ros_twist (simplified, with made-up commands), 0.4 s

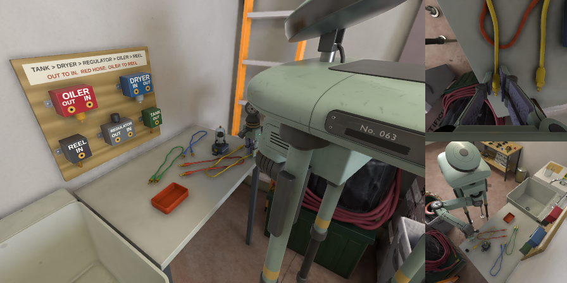R 517 -205 20, -1 -5 -100, 100 -3 -1, 13. Base. Camera -76 476 577, 70 -52 -49, -60 -80 -1

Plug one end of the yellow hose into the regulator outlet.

twist: {linear: {x: 0.003, y: 0.047, z: 0.039}, angular: {x: 0.01, y: 0.00, z: 0.00}}
gripper: {position: 0.000}
cmd_vel: {linear: {x: 0.000, y: 0.000}, angular: {z: 0.000}}
